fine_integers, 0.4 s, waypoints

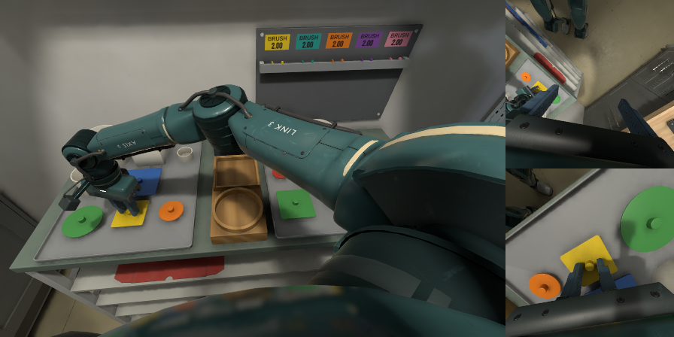R 565 -23 879, 0 0 -100, 79 61 0, 27. L 331 279 1273, 0 0 -100, 0 100 0, 110. Base. Head -40 45. Camera 91 -52 1376, 54 -46 -71, -65 -76 0
56473,-2349,87880,13870,28180,-41,2707,33133,27861,127258,-9,31406,-11,11000,0,0,0,-7023,7869

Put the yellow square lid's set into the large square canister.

56479,-2335,87799,13993,28113,-34,7,33128,27857,127261,-8,31405,-10,11000,-10,-3,-1,-7019,7866
